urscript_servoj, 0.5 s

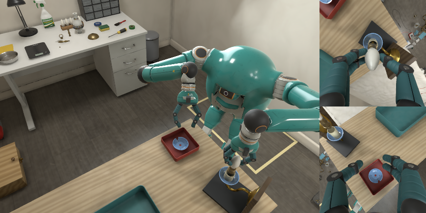R joints 98 55 -34 125 71 -96 140, 507 -59 232, 52 34 -79, 54 -84 0, 45, tips 0 -32 145, 12 31 147, -12 31 147. L joints 138 65 -91 84 -66 95 162, 556 192 240, 0 0 -100, -42 91 0, 25, tips 0 22 146, 12 -20 147, -12 -20 146. Torso joints 372. Base. Camera 1078 207 968, -57 -41 -71, -59 80 1
servoj([1.7021, 0.9626, -0.5893, 2.1848, 1.2430, -1.6818, 2.4377]) # right
rq_move(164) # right
set_thumb([0.000, -0.032, 0.145]) # right
set_index([0.012, 0.031, 0.147]) # right
set_middle([-0.012, 0.031, 0.147]) # right
servoj([2.4150, 1.1410, -1.5943, 1.4654, -1.1512, 1.6651, 2.8284]) # left
rq_move(204) # left
set_thumb([0.000, 0.022, 0.146]) # left
set_index([0.012, -0.020, 0.147]) # left
set_middle([-0.012, -0.020, 0.146]) # left
set_torso([0.372])
set_base([0.000, 0.000, 0.0000])

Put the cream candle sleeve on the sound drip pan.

servoj([1.7028, 0.9617, -0.5901, 2.1836, 1.2430, -1.6823, 2.4374]) # right
set_thumb([0.000, -0.031, 0.145]) # right
servoj([2.3949, 1.1545, -1.5974, 1.4999, -1.1640, 1.6360, 2.8402]) # left
rq_move(234) # left
set_thumb([0.000, 0.006, 0.140]) # left
set_index([0.012, -0.007, 0.142]) # left
set_middle([-0.012, -0.008, 0.141]) # left
